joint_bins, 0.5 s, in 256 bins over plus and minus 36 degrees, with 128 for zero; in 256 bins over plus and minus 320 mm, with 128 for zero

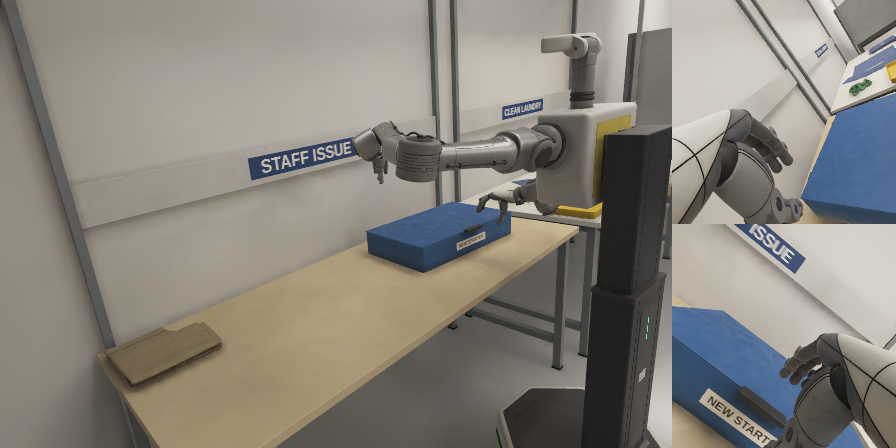R joints 34 48 -91 136 -33 -92 97, 458 -116 988, 47 4 -88, 88 7 47, 79, tips 11 4 134, 25 98 136, 7 99 135, -11 99 132. L joints 21 94 -11 118 123 -37 -28, 574 356 1242, 27 -33 -91, -58 70 -42, 39, tips 14 -23 134, 25 -78 135, 7 -79 135, -12 -79 131. Torso joints 848. Base. Camera -600 1390 1549, 79 -54 -29, -59 -80 -11

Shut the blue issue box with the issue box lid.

done
